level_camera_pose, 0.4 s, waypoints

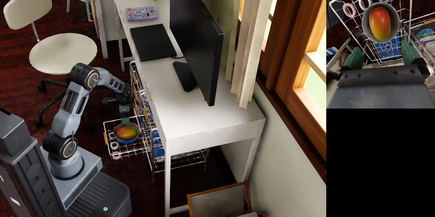R -212 1422 1345, 0 100 -1, -12 1 99, 94. Camera 1911, 0 71 70, 100 0 0
R447856586500600499488501599094

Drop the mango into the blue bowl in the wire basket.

done
